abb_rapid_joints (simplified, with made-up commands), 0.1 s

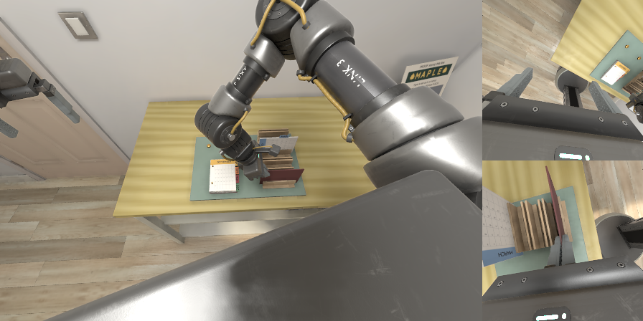R joints 101 0 -133 116 -71 11 125, 375 -207 900, -15 -48 -87, -95 30 0, 2. L joints 132 31 -123 100 -75 33 153, 525 277 1161, 0 0 -100, 0 -100 0, 110. Torso joints 773. Base. Head -20 57. Camera 116 -24 1455, 51 -19 -84, -34 -94 0
T_ROB_R: MoveAbsJ [101.4,0.2,-132.6,116.2,-71.0,11.0,125.5], v10, fine, tool0;
T_ROB_R: g_MoveTo 1.6;
T_ROB_L: MoveAbsJ [131.6,30.8,-123.2,100.1,-74.6,32.7,153.3], v10, fine, tool0;
T_ROB_L: g_MoveTo 110.0;
Set_torso [772.9];
Set_base [0.0,0.0,0.0];
Set_head [-20.1,57.4];

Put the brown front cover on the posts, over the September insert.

T_ROB_R: MoveAbsJ [102.8,0.5,-131.8,117.3,-71.4,12.1,125.8], v60, fine, tool0;
T_ROB_R: g_MoveTo 0.3;
T_ROB_L: MoveAbsJ [131.6,30.8,-123.2,100.2,-74.6,32.6,153.4], v10, fine, tool0;
